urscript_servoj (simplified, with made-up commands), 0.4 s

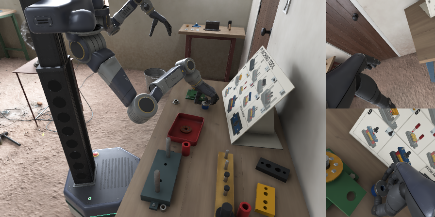R joints 36 52 -75 88 21 -77 54, 578 -159 836, 0 0 -100, 98 -18 0, 24, tips 16 19 107, 17 74 108, 6 43 74, -10 40 66, -22 39 60. L joints 78 73 -54 116 70 -96 24, 425 337 1052, 0 0 -100, -100 0 0, 96, tips 15 12 123, 21 -106 124, 4 -106 125, -13 -107 122, -28 -104 102. Torso joints 550. Base. Camera 227 -1031 1425, 13 82 -55, 99 -15 0
right: servoj([0.6356, 0.9001, -1.3157, 1.5299, 0.3604, -1.3478, 0.9416])
right: rq_move(190)
right: set_thumb([0.016, 0.019, 0.107])
right: set_index([0.017, 0.074, 0.108])
right: set_middle([0.006, 0.043, 0.074])
right: set_ring([-0.010, 0.040, 0.066])
right: set_little([-0.022, 0.039, 0.060])
left: servoj([1.3605, 1.2672, -0.9413, 2.0232, 1.2189, -1.6833, 0.4216])
left: rq_move(0)
left: set_thumb([0.015, 0.012, 0.123])
left: set_index([0.021, -0.106, 0.124])
left: set_middle([0.004, -0.106, 0.125])
left: set_ring([-0.013, -0.107, 0.122])
left: set_little([-0.028, -0.104, 0.102])
set_torso([0.550])
set_base([0.000, 0.000, 0.0000])

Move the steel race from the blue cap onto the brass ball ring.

right: rq_move(206)
right: set_thumb([0.017, 0.022, 0.107])
right: set_index([0.017, 0.069, 0.106])
right: set_middle([0.006, 0.043, 0.073])
right: set_ring([-0.010, 0.040, 0.065])
right: set_little([-0.021, 0.039, 0.060])
set_base([0.000, 0.000, 0.0001])
